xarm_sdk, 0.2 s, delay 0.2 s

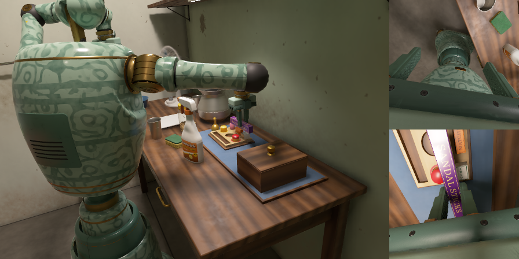R 433 -466 111, 0 0 -100, 67 -74 0, 21. L 340 78 389, 0 0 -100, 0 -100 0, 110. Base. Camera -656 -639 560, 86 32 -39, 31 -95 -9
right.set_servo_cartesian([433.4, -466.5, 111.3, 179.8, -0.1, 42.1])
right.set_gripper_position(163)
left.set_servo_cartesian([340.3, 78.3, 389.1, 179.9, 0.1, 0.2])
left.set_gripper_position(850)
base.move(0.0, 0.0, 0.0)

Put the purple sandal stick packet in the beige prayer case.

right.set_servo_cartesian([428.7, -381.9, 94.3, 180.4, 0.0, 39.0])
right.set_gripper_position(143)
left.set_servo_cartesian([340.5, 78.5, 389.1, 179.8, 0.1, 0.2])
